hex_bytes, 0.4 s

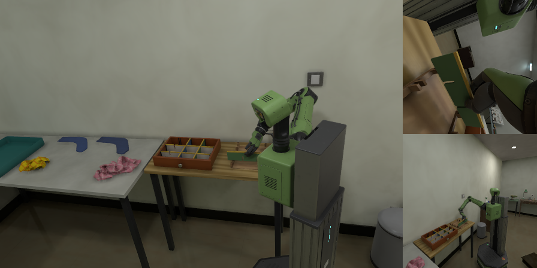R 148 979 1502, -65 76 0, -19 -16 -97, 0, tips 15 40 123, 24 54 125, 6 54 125, -10 36 64. Base. Camera 1068, -6 48 88, 99 12 0

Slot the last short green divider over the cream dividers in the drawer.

6A285C66974A850898FFF800800800800800800800800800800800800800800800
